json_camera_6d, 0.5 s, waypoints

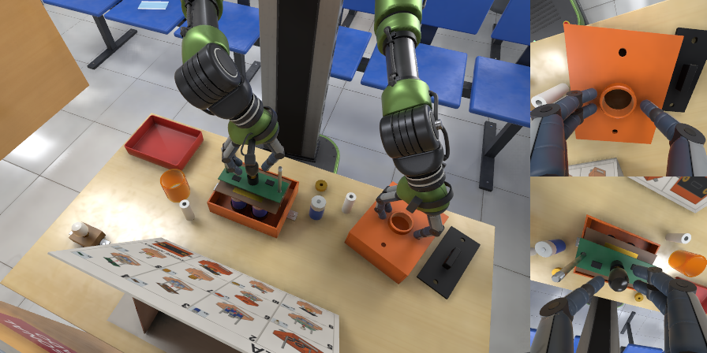R -27 -24 677, -5 56 82, -100 0 -7, 39, tips 0 -28 145, 12 28 147, -12 27 147. L 287 95 680, 1 57 82, 73 56 -40, 59, tips 0 39 146, 12 -38 146, -12 -38 146. Base. Camera 693, -2 -57 -82
{"right": {"position": [-0.027, -0.024, 0.677], "rotation": [0.039, 0.825, -0.563, -0.998, 0.003, -0.066], "gripper": 0.039, "thumb": [0.000, -0.028, 0.145], "index": [0.012, 0.028, 0.147], "middle": [-0.012, 0.027, 0.147]}, "left": {"position": [0.287, 0.095, 0.680], "rotation": [0.688, -0.603, 0.403, 0.726, 0.561, -0.399], "gripper": 0.059, "thumb": [0.000, 0.039, 0.146], "index": [0.012, -0.038, 0.146], "middle": [-0.012, -0.038, 0.146]}, "base": [0.000, 0.000, 0.000]}

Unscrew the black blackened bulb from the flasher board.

{"right": {"position": [-0.027, -0.023, 0.676], "rotation": [-0.914, 0.341, -0.220, -0.406, -0.782, 0.473], "gripper": 0.039, "thumb": [0.000, -0.029, 0.145], "index": [0.012, 0.028, 0.147], "middle": [-0.012, 0.028, 0.147]}, "left": {"position": [0.287, 0.096, 0.681], "rotation": [0.688, -0.603, 0.403, 0.726, 0.563, -0.395], "gripper": 0.060, "thumb": [0.000, 0.039, 0.145], "index": [0.012, -0.038, 0.146], "middle": [-0.012, -0.038, 0.146]}, "base": [0.000, 0.000, 0.000]}
